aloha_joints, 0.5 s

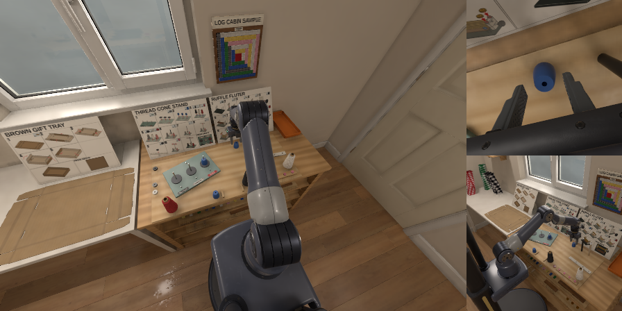R joints 9 70 48 0 61 -9, 671 -101 811, 1 0 -100, 0 -100 0, 50. Torso joints 513. Base. Camera 14 130 1533, 60 -19 -78, -31 -95 0
[0.165, 1.226, 0.832, -0.002, 1.071, -0.166, 0.46, 0.513, 0.000, 0.000, 0.000]

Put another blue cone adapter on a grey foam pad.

[0.164, 1.292, 0.812, -0.002, 1.023, -0.165, 0.46, 0.513, 0.000, 0.000, 0.000]
